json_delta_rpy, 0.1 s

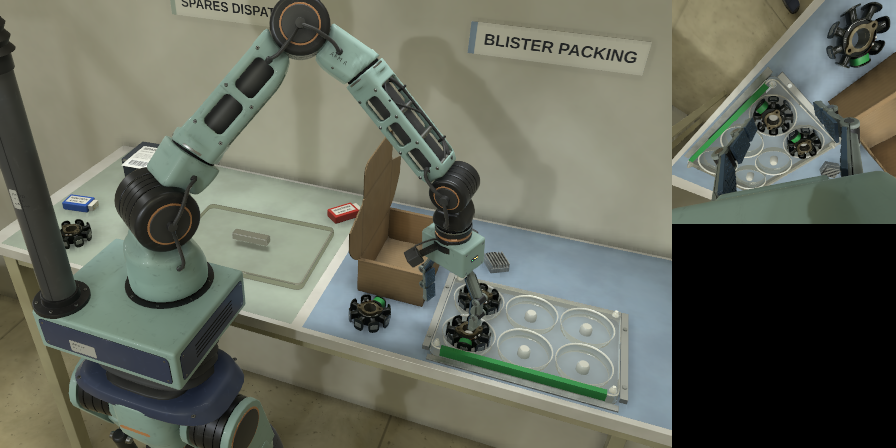R 270 -450 87, 11 -7 -99, 47 88 -1, 99. Base. Camera -660 -565 897, 77 29 -56, 36 -93 1

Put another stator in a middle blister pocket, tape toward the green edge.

{"arm": {"position": {"x": -2.1, "y": 16.3, "z": 6.5}, "rotation": {"roll": 0.0, "pitch": 0.0, "yaw": 7.3}, "grip": 0.77}}
